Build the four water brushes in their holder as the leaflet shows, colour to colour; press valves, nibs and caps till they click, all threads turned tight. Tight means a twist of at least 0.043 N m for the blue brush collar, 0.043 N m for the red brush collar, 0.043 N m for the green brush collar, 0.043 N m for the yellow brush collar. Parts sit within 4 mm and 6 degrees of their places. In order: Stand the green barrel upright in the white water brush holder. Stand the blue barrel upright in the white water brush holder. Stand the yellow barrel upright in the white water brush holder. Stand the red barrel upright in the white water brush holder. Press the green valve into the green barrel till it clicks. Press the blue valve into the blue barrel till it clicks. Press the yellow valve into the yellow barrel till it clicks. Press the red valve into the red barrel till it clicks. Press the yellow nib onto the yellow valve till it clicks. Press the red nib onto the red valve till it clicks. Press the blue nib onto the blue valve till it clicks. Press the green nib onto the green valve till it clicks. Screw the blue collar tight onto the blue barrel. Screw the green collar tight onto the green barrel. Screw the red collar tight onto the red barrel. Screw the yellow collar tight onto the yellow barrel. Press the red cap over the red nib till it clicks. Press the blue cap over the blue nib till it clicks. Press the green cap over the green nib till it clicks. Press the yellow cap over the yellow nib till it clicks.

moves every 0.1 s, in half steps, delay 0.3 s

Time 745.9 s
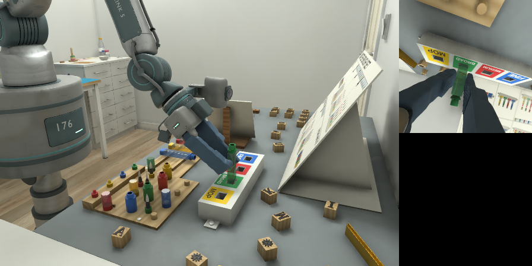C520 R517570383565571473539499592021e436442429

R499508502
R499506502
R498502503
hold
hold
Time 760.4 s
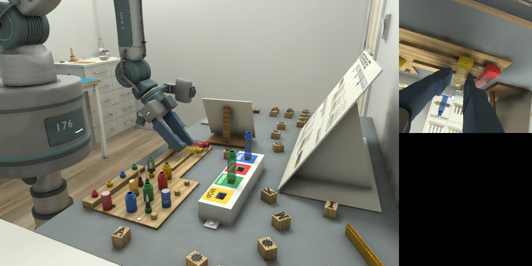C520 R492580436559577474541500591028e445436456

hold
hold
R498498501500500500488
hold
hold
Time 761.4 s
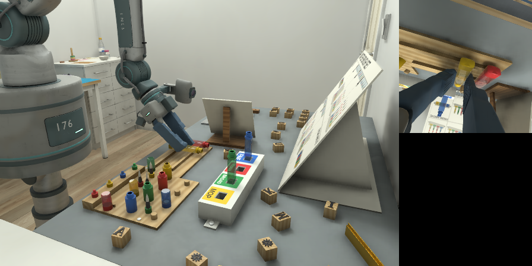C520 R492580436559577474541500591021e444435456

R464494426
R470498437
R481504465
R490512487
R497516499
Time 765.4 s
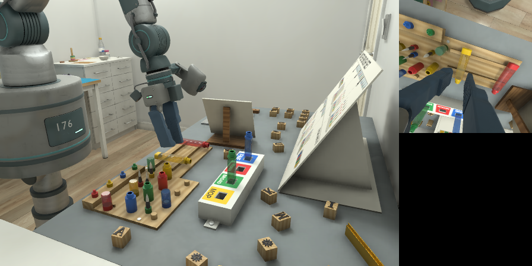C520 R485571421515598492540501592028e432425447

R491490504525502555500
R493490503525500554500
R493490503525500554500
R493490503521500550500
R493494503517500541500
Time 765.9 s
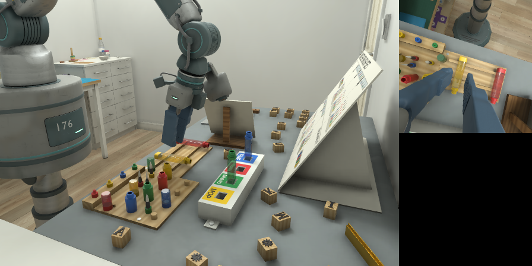C520 R484569421464592517541500591028e446447440

R495508504510500526500
R495520503
R495518503502500504500
hold
hold
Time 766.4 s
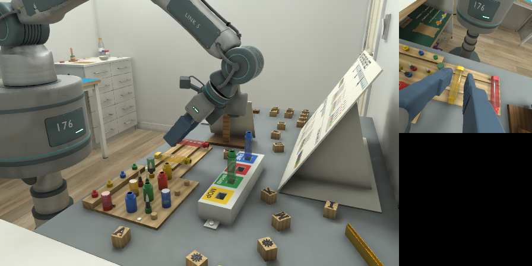C520 R484569421437572529542500591028e454467437

hold
R497504497
R495510494
R495522494
R499530498
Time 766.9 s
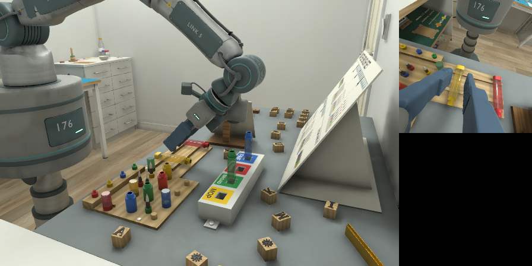C520 R483571422436571529541500591028e455470436

R498534501
R498528501
R498516501
R498508501
R498502501
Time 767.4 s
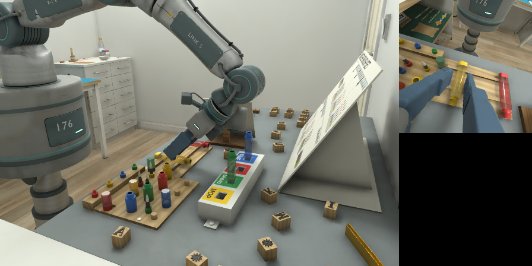C520 R483578421436571529542500591028e455475435

hold
hold
R498498501500500500488
hold
hold
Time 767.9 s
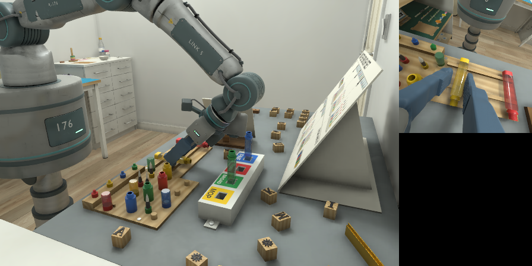C520 R483580420436571529541500591028e456477435

hold
hold
hold
R496494502499500498493
R496480502499500498504
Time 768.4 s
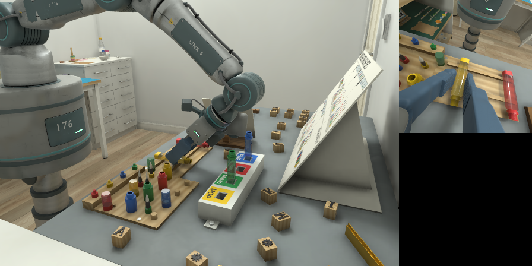C520 R483581420436571529541500591021e456477435

R498460501
R501436497498500496500
R502422490498500490500
R509438472490500474500
R516468453483500459500
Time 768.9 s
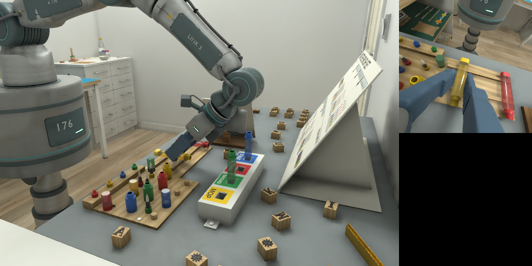C520 R483576420436571529541500591021e455471436

R523488441478500448500
R528492436477500445500
R529492434475500441500
R529490434475500441500
R527488436475500441500
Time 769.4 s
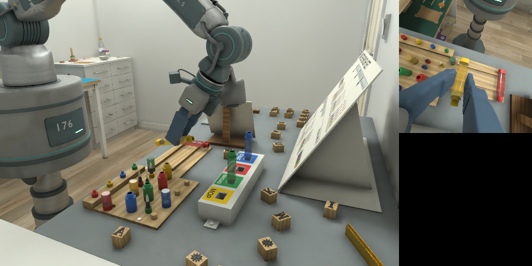C520 R486566412457588521541499591021e447452435

R529488435471502443500
R526488430460504448500
R524486426451506453500
R529484432455506448500
R531482438463504439500
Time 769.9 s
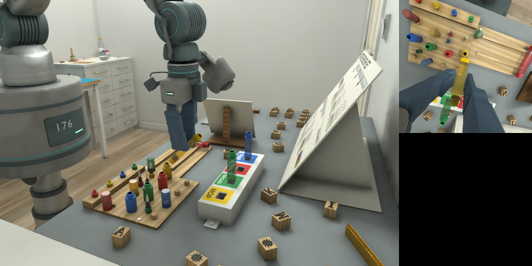C520 R494564395505600500540498591021e433434434

R526482437472500439500
R525484442481496447500
R535494454494492462500
R545504468501490476500
R542506479507490488500
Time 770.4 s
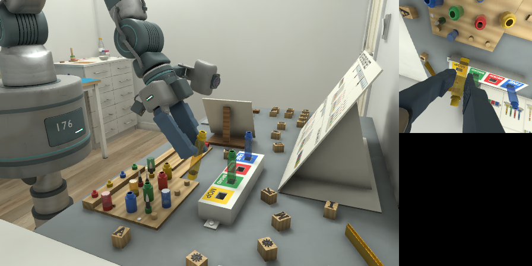C520 R501561378549581467546508588021e427429432

R531504492508492497500
R514500497506494500500
R504498499
R498498502500500500500
hold
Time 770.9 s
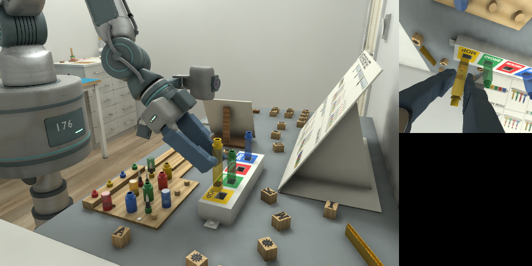C520 R511561369566570473540498592021e428437423

hold
R500498502
hold
hold
R498500506
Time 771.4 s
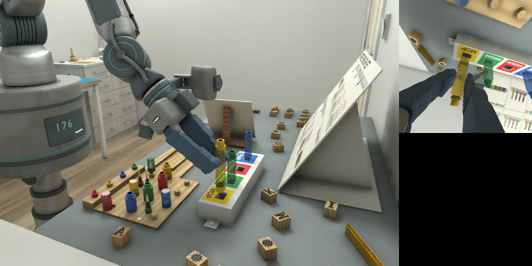C520 R511561369566570474539498592021e428437423

R498504508500502498500
R500506506
R501508504
R499508502
R499508502
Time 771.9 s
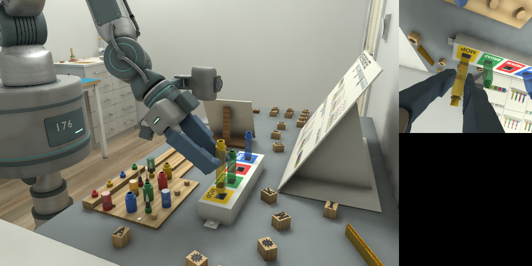C520 R511563370566570473540497592021e428438423

R499508502
R499508503
R499508503
R499508503
R499510503
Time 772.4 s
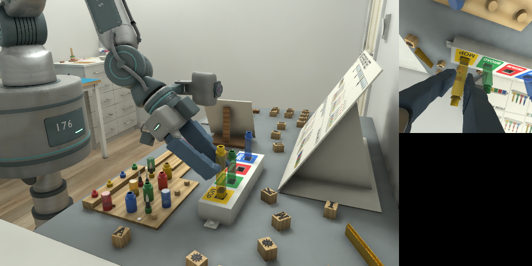C520 R511565370566570473540497592021e429440422

R499510502
R499508502
R499508502
R499508502
R499508502
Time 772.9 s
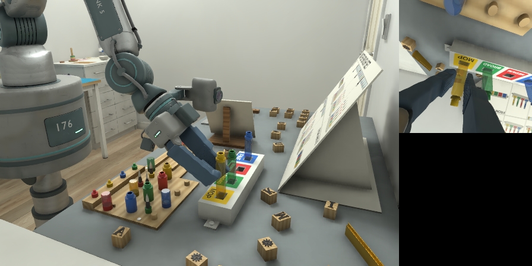C520 R511568370566570473540497592021e430442421

R499508502
R499508502
R499508502
R499506502
R499506503
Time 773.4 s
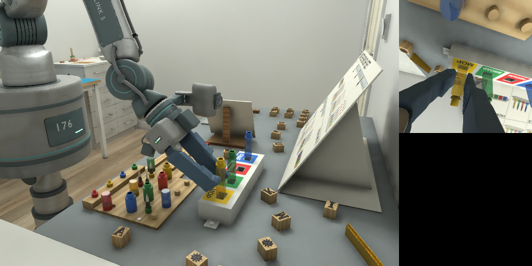C520 R511571370566570473540497592021e431444420

hold
R499500503
hold
hold
R499498503500500500510
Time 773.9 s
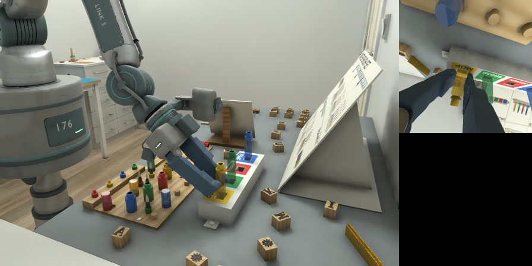C520 R511573370566570473540497592021e432446420

R499498503500500500507
hold
hold
R494490506
R481476513
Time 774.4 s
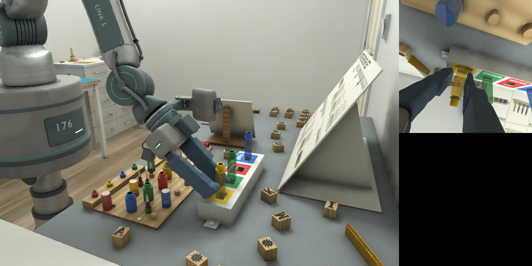C520 R511573370566570473540497592031e432446420

R467462521
R459454530
R461464551501500502500
R476482579500500504500
R486498605
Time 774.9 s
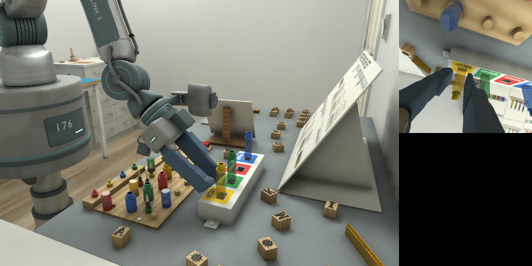C520 R508570372566570473540497592028e429441421

R491504618500500504500
R488504622501500504500
R486504624502500505500
R487504624501500506500
R489504623501500504500
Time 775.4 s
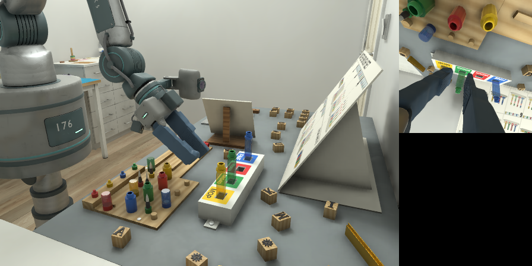C520 R502566395564572473540499591028e431431435

R488504624502500506500
R487504623
R486504617502500503500
R489504607502500503500
R492510580502500503500
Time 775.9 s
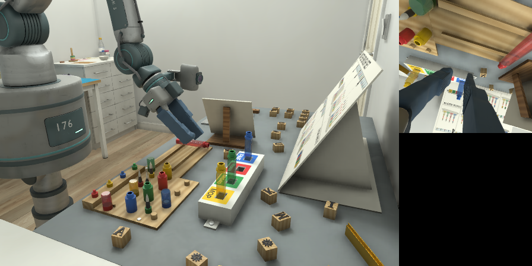C520 R499567423561574473541500591028e435427450

R494520544
R498522514
R498512501
hold
hold
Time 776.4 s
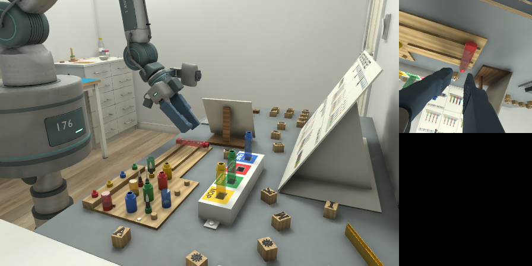C520 R496570446559576473542500591028e440427467

hold
hold
R501500497
R503506496
R501520497
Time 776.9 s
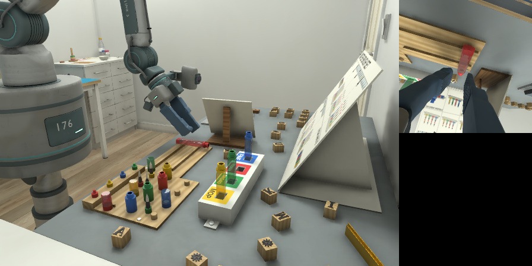C520 R496572446559576473541500591028e441429466

R497532499
R497534499
R498526501
R498516501
R498508501
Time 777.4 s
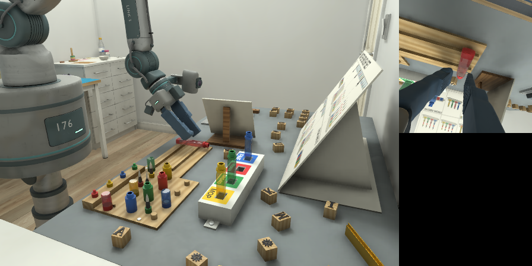C520 R497576446559577473541500591028e444432466

hold
R497498499
hold
hold
R497498499500500500488
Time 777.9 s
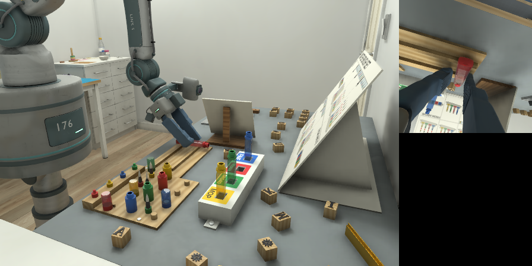C520 R497580446559576473541500591028e447436465

hold
hold
hold
R499494498
R494480489
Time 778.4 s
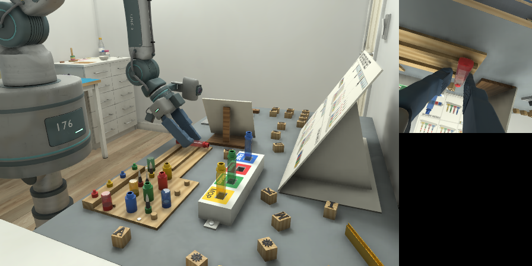C520 R497580446559576473541500591024e447436465

R488466477500498500493
R475472448500498500504
R462486423
R455498404
R456498406
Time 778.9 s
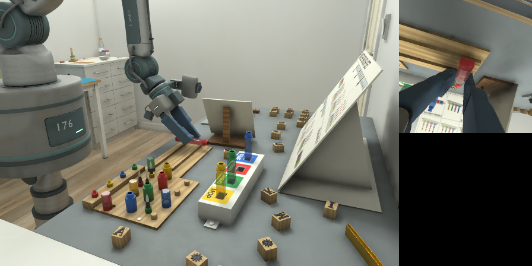C520 R496577444559577474541500591021e445433464

R464498426498500501500
R475500452
R488508477
R494516492500500500500
R498514501
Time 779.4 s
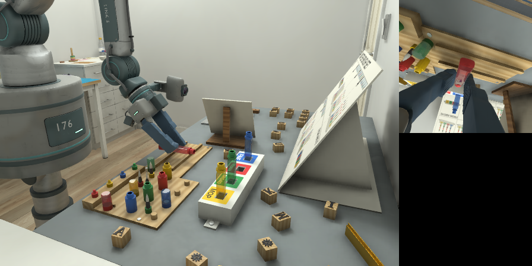C520 R487576423559577475540500592021e437432445

hold
hold
hold
hold
R500502500499498498500
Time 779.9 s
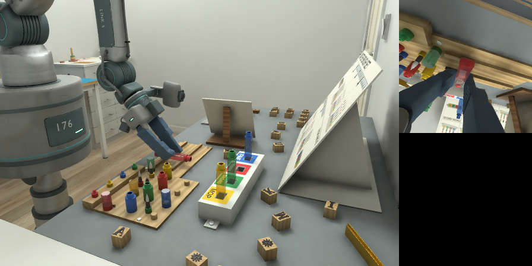C520 R485579420559577474540500592021e438434442

R500504500
R498504501
R498504501
R499506503
R498506501
